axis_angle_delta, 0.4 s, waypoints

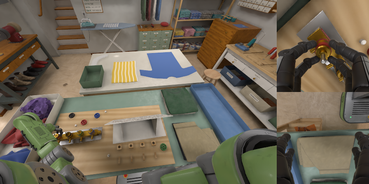R 106 -496 186, 0 0 -100, 0 100 0, 126, tips 18 -74 147, 18 74 147, -18 74 147, -18 -74 147. L 397 559 88, 0 0 -100, 80 -60 0, 23, tips 21 19 146, 18 -20 146, -18 -14 145, -18 19 146. Base. Camera 108 -8 850, 64 -7 -76, -10 -99 0

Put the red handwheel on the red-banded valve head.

right position: 0.0 0.1 0.0; index: 0.0 0.0 0.0; middle: 0.0 0.0 0.0; ring: 0.0 0.0 0.0
left position: 0.1 0.2 0.0; rotation: -0.41 -0.06 -0.91 0.2; gripper: 3.4; thumb: -0.2 0.6 0.0; index: 0.0 -0.5 0.0; middle: 0.0 -1.1 0.2; ring: 0.0 0.6 0.1
base: 0.0 0.0 0.0
